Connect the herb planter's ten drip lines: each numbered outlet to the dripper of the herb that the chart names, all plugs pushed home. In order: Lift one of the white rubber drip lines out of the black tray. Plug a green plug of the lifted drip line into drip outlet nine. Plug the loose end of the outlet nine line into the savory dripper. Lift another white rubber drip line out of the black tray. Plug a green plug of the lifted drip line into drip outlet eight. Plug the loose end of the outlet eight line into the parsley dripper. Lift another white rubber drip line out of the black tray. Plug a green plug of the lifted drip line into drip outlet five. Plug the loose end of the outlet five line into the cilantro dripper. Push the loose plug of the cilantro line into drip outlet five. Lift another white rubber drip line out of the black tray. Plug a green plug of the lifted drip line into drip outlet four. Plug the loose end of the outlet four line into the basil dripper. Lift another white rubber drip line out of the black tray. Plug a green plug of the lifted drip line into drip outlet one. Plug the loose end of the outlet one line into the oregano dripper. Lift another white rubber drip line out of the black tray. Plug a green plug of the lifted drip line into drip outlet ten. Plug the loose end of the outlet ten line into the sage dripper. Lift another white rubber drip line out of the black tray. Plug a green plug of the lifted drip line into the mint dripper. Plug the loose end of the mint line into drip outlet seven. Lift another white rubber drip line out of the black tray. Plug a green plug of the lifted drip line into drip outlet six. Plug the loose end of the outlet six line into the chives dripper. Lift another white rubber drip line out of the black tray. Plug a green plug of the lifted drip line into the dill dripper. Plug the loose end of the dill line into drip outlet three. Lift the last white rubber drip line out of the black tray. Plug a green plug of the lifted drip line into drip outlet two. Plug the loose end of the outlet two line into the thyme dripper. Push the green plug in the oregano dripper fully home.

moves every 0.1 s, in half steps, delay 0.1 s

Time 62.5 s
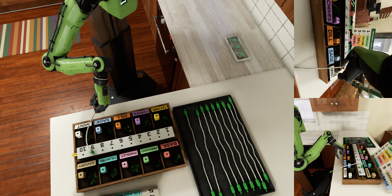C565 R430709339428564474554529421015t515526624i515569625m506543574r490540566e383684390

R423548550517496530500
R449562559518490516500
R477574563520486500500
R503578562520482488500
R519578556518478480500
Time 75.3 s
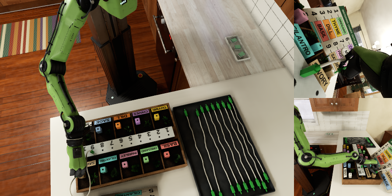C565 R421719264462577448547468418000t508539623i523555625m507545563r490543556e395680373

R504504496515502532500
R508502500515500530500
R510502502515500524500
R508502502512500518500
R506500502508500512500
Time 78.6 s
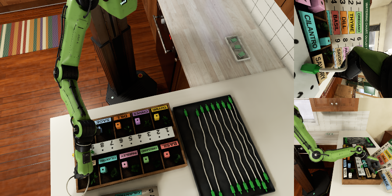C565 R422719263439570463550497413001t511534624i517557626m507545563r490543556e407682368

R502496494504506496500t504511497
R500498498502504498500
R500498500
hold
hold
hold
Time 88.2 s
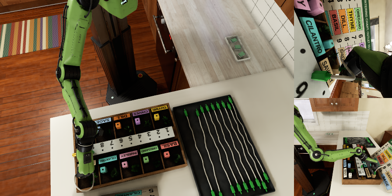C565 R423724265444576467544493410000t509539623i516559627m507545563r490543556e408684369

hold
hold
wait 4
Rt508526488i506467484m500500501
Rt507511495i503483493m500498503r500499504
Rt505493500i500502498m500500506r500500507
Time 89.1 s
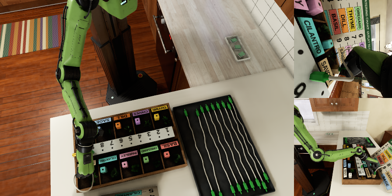C565 R423724265444576467543494410000t510538624i516559627m507545563r490543556e408684369

Rt505487501i499509499m500499507r500498509
Rt504486501i498510498
Rt502487501i498508499
Rt501492500i499503499m499500502
Rt501495500i500500501m499500502
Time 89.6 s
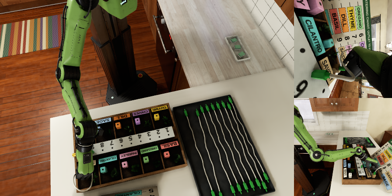C565 R423724266443576468543494410018t516523624i515570625m507543571r490540565e408684369

Ri501498501m500500502
Rt500499500m500500502
R508488506t500501500i500498500m500500502
R518470514t500502500
R515454530498502502500t500503501
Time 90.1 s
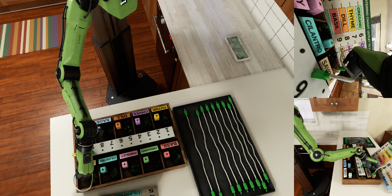C565 R424723266443576468543494410020t516521624i515569626m506543574r490540566e407684369

R499446554494504504500t499503501
R480448576492506506500t499503500
R464458591490506506500
R462468599490506506500
R468474601492504506500
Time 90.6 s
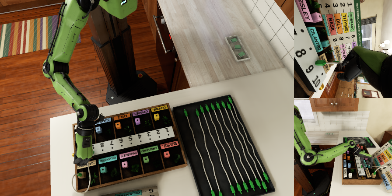C565 R420710284439571465540490409016t515525625i515569626m506543574r490540566e385674376

R478476605494504506500
R488482608496504506500
R492486606498504506500
R492488598498504508500
R492488582500506508500
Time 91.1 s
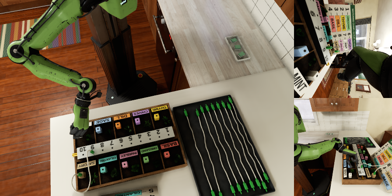C565 R416704311434566463538487409015t515525624i515569626m506543574r490540566e372646373

R493490562500506506500
R493494540
R494496518500502502500
hold
hold
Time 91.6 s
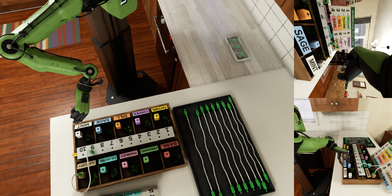C565 R415702323431563464537488408015t515525624i515569626m506543574r490540566e373640370

hold
R500500500 B500500503
B500500513
B500500526
B500500540
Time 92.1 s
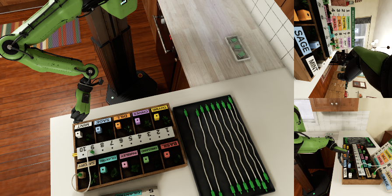C565 R418702322432563463538488408015t515525624i515569626m506543574r490540566e377640368

R504498498 B500500552
B500500562
B500500570
R502500502 B500500575
B500500577
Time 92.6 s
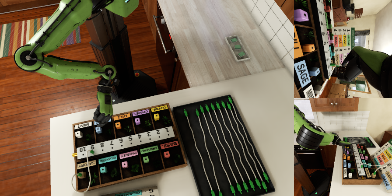C565 R450702317441563449557488419015t515525624i515569626m506543574r490540566e401641353

B500500576
B500500574
B500500568
B500500560
B500500550
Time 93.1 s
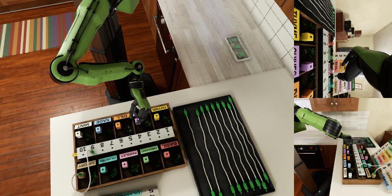C565 R491702321457563436577488437015t515525624i515569626m506543574r490540566e433641343

R498500500 B500500538
B500500525
B500500511
R496500500
hold
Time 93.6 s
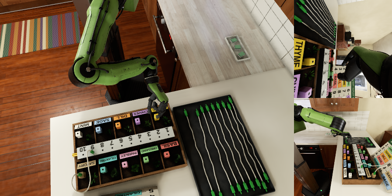C565 R505702326463563432583488445015t515525624i515569626m506543574r490540566e443641341

hold
hold
hold
R510506518508492502500t500505500i500494500
R523516535514482502500
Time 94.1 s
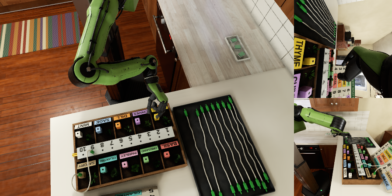C565 R505703326463563432583488445015t515525624i515568626m506543574r490540566e443642342

R537520545520476500500i500494500
R551520547520472498500i500496499
R565522543518468496500t501510498i502489497m500501498r500500499
R577524534514466494500t500502499i501497499m500501500r500500501
R587530524512466492500t500507498i501493498m500500499r500500499
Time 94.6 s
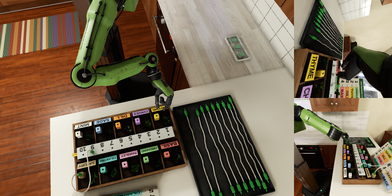C565 R518708337480574436594495465001t516534624i516557624m506544573r490540565e437663350

R590538518508466492500t499497501i499506502m500500502r500500501
R586552508504468494500m500500501
R576566502500470496500
R566578500498472500500
R558586501496474504500t500499500
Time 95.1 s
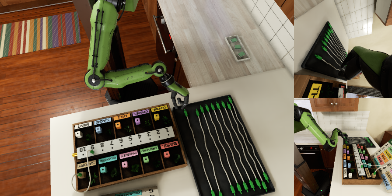C565 R541722340502578437599492493005t515533624i516561626m506544574r490540566e444690368

R546586505494478504500
R536582507496482504500
R522568507498486504500
R510554506
R502530504500496500500
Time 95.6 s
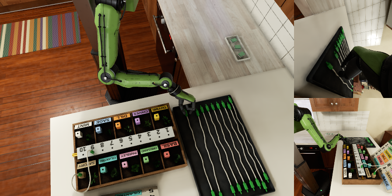C565 R551742341509576435600496509006t515532624i516561626m506544574r490540566e451701381

hold
hold
hold
hold
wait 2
R500514494498496500500
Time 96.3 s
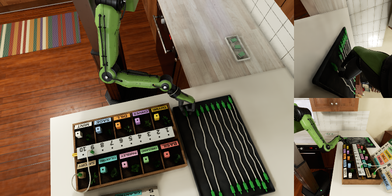C565 R551744341510576435599496510006t515532624i516561626m506544574r490540566e451702381

R500526488496494500500
R500528492
R500524498
R500514500500498500500
hold
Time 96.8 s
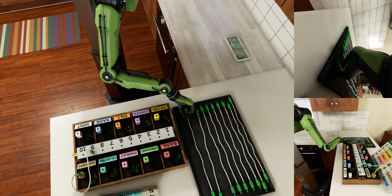C565 R552750340512575434599496513006t514532624i516561626m506544574r490540566e452702382

hold
Rt501504500i500495500
R498502500i500494500
Rt502505500i501494500
Rt501504500i501492499
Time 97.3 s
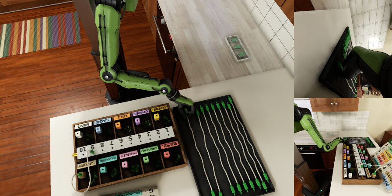C565 R552750340512574434599496514000t514535624i516558626m506544574r490540566e451702382

R498502498t501504500i501493499
Rt501504500
Rt501504499i501494498
Rt501509497i502489496m500500498r500500498
R500498500t502512496i503485495m500500497r500500497
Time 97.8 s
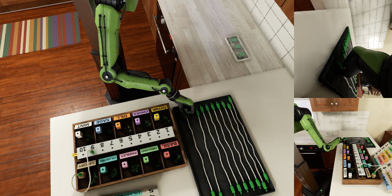C565 R551750340512574434599496514000t514537624i516555626m506544574r490540566e451702382

R500480502m500500497
R500462506498502500500t501510497i502487496m500500497r500500497
R497458532500500500500t500507498i500491497m500500497r500500497
R489468558504496502500t500506498i500492497m500500497
R484480574506494502500t501507498m500500497r500501497
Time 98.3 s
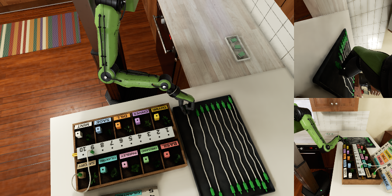C565 R551742346512575435599496514000t514536625i516553626m506544569r490541561e449702382

R482490580508494504500
R482496582508494504500t501508498i501491497m500500498
R482500582508492502500t501507498i501492498
R482502582508492502500
R482506582510492502500
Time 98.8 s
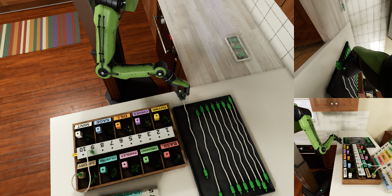C565 R546741367515580442598497521000t515536625i516553626m506544566r490542559e443706394

R482510582510490500500m500500501
R480516582508490498500
R480522578508490498500
R482530576506490496500
R484538572506492494500
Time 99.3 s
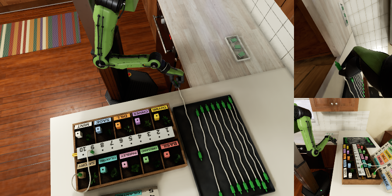C565 R542746388521583449596494529000t514536625i516553626m506544567r490542559e437709413

R485544564504492494500
R487542554502494496500
R489532542502496496500
R493518524
R496508510
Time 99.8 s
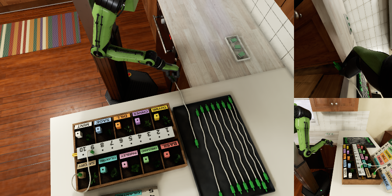C565 R539755400527583452594489533000t514536625i516553626m506544567r490542559e433708428

hold
hold
hold
hold
Rt501506498i501494498m500500501r500500501
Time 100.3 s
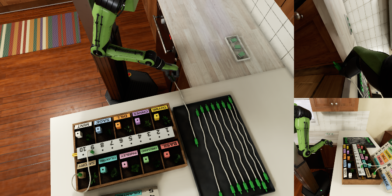C565 R539755401526583452594489533000t514536625i516553626m506544567r490542559e433708428

Rt501499500i500503500m500500503r500499504
Rt501492500i499512500m500500506r500499506
Rt500489500i498517500m500500506r500499506
Ri499513499m500500502
Rm500500502
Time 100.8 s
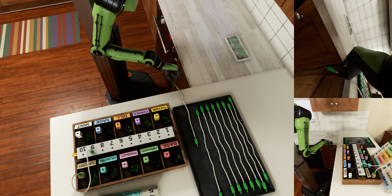C565 R539755401526583452594489533014t515527625i515567626m506544573r490540566e433708428

hold
hold
hold
hold
R502504500504502502500
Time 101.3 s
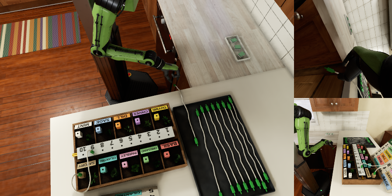C565 R539755401526583452594489533016t515525625i515569625m506544574r490540566e433708428

R508510498510506508500
R512514496514512516500
R512518494518514520500
R512518494520518520500
R510514494518518520500
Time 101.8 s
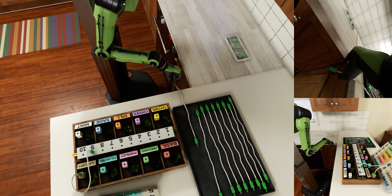C565 R541759400511592462598498522016t515525625i515569625m506544575r490540566e441711425

R510508494518518520500
R508506494516520520500
R508504494514520518500
R506502494512518516500
R504500496510514514500
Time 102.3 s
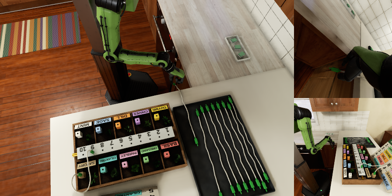C565 R542761399490596476599512505016t515525625i515569625m506544575r490540566e452713421

R502498496506510510500
R502498498504508506500
hold
hold
hold
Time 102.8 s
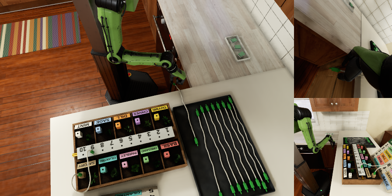C565 R542761398484597480599517500016t515525625i515569625m506544575r490540566e455713420

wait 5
R500506508504502504500
R502512516506504506500
R500518512506504504500
R496522504502502502500
R494524498
R496518496
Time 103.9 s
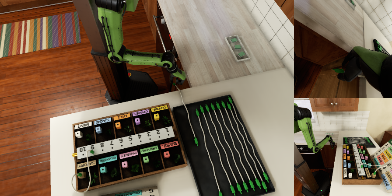C565 R542765401480597484598520498016t515525625i515569625m506544575r490540566e456713421

R496512498
hold
R500500500
hold
hold
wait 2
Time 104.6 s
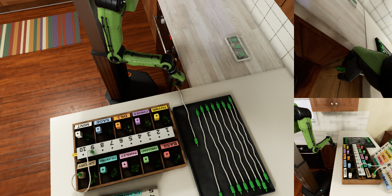C565 R541767400480597484598520498016t515525625i515569625m506544575r490540566e456713421

R502498498t501506500i500497501
hold
Rt500506500i500496500
R500500500500500500500t500505500i500493500
Rt499505500i500493500
Rt500505500
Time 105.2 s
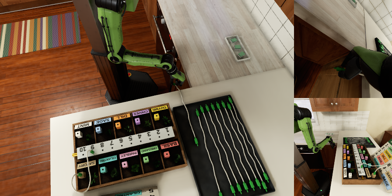C565 R541767400480597483598520498005t515533625i515562626m506544575r490540566e456713421

Rt500505500i501493500
Rt500502499i500496499
R500494500t500506498i501492497m500500499r500500499
R502472498t501513495i502487494m500500497r500500497
R504446498t502520493i503482493
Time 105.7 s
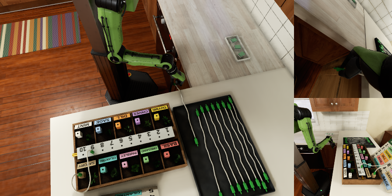C565 R541765400480597483598520498001t515534625i516558625m506544574r490540565e456713420

R504420498m500500497r500500497
R502404498498500500500m500500497r500500497
R502398496496498492500m500500497
R504400494492496484500m500500497r500500497
R512418494489494476500
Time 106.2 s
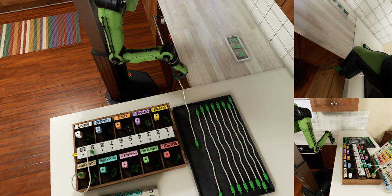C565 R543741399487597480599514499001t514535624i516558625m506544569r490540561e458713419

R520440494487492470500t503519493m500500497r500501497
R524456493487492466500
R526462493487492466500
R524462495487492466500m500500497r500501498
R522458496485490466500
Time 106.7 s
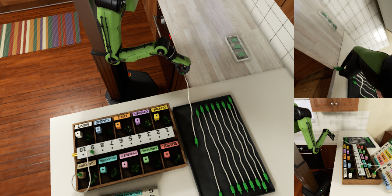C565 R550727397516594469599485506000t514536624i516558626m507544566r490541557e452713418

R520454498485492464500
R518450500487492464500m500501498r500501499
R516446502487494464500
R516442502487494466500
R516440500489494464500
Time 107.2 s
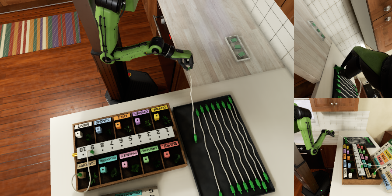C565 R556713396546579460588456516001t515536624i516558626m507545563r490543556e445712419

R516438502489494464500
R514434502491494464500
R512432502491494462500
R512432504493494462500
R510430504495494464500
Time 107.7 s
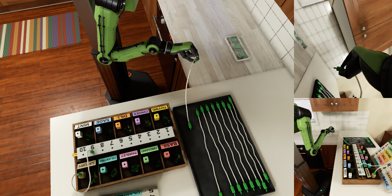C565 R560695396571556457569432525001t515536624i516558626m507545563r490543556e442711417

R510426506495494464500
R508428506495492462500
R504428508497492462500
R500428510497492464500
R494428510497490464500
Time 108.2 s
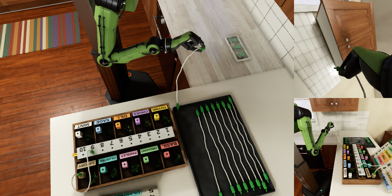C565 R562674398588527461541414532001t515536624i516558626m507545563r490543556e443711413

R490432512495490464500
R480440516495488464500
R468456519495486468500
R454500521496486484500
R444544521496490500500
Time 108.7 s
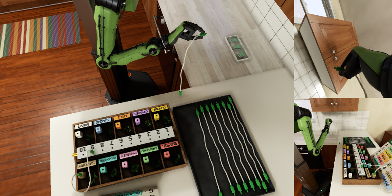C565 R556662403596501471513409538001t515536624i516558626m507545563r490543556e439709409

R442574517498494516500
R448586513499498526500
R452586511499498530500
R454582509499498530500
R458568507499500526500
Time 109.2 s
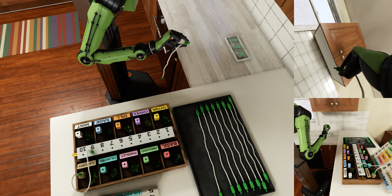C565 R542683407594521474530413540001t515536624i516558626m507545563r490543556e417699409

R464552507498500520500
R478528504
R494510502500500504500t504519493
R502502500500500502500
hold
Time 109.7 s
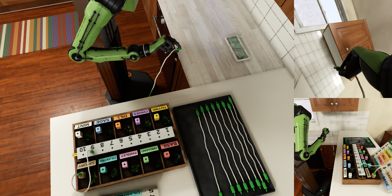C565 R537691408592529474538417540001t516535624i516558626m507545563r490543556e411695410

hold
hold
hold
Rt501518493
hold
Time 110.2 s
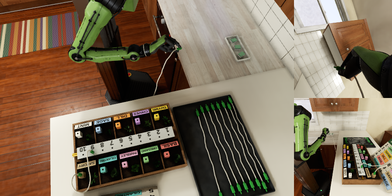C565 R537691408592530474538417540001t517536624i516558626m507545563r490543556e411695410

hold
hold
hold
hold
hold
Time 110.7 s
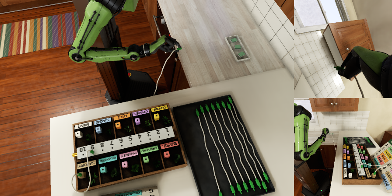C565 R537691408592530474538417540001t517536624i516558626m507545563r490543556e411695410

hold
B500500496
Rt500518493i503482493 B500500485
B500500471
B500500457
B500500445
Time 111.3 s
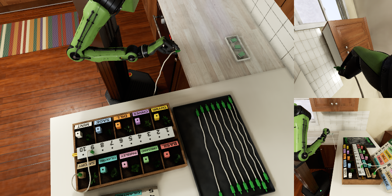C565 R532691402590530467541417537001t516536624i516558626m507545563r490543556e407695413

B500500436
B500500429
B500500424
B500500423
B500500423
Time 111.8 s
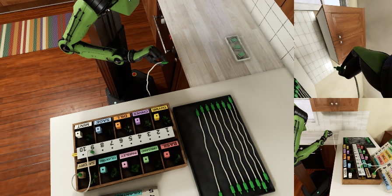C565 R513691385578530445549417525001t516536624i516558626m507545563r490543556e394695428

B500500427
R500500502 B500500434
B500500443
B500500454
B500500467
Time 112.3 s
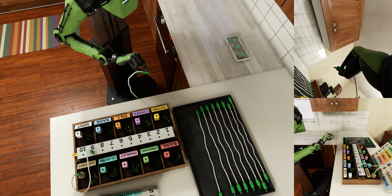C565 R492691374564530429554417514001t516536624i516558626m507545563r490543556e386694443

B500500481
hold
hold
hold
hold
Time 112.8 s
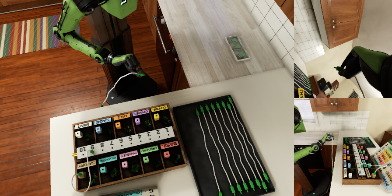C565 R489691373561530427554417512001t516536624i516558626m507545563r490543556e385694445

Rt499518493
hold
hold
hold
hold
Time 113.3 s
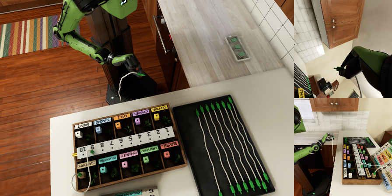C565 R489691373561530427554417512001t514536624i516558626m507545563r490543556e385694445

hold
hold
Rt502518494
hold
hold
